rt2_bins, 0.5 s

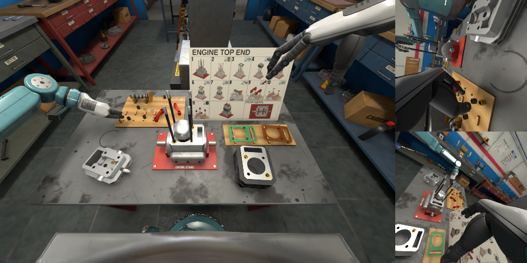R 433 -217 327, 0 0 -100, 50 87 0, 96, tips 15 -12 123, 21 106 124, 4 106 125. L 568 349 65, 49 -18 -85, 34 94 -1, 11, tips 15 -28 124, 15 -66 125, 6 -44 74. Base. Head 0 55. Camera 181 0 496, 57 0 -82, 0 -100 0

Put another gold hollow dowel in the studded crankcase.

0 128 128 128 128 128 128 0 128 128 128 128 128 128 128 128 128 130 137 120 126 122 128 226 128 128 128 128 128 128 128 128 128 128 128 128 128 128
